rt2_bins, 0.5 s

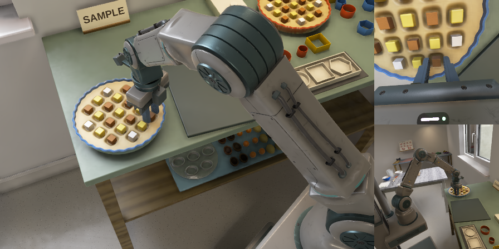R 584 31 44, 0 0 -100, 16 -99 0, 26. Camera 107 407 829, 40 -43 -81, -73 -68 1

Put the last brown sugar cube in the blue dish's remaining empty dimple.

0 128 126 148 128 128 128 194
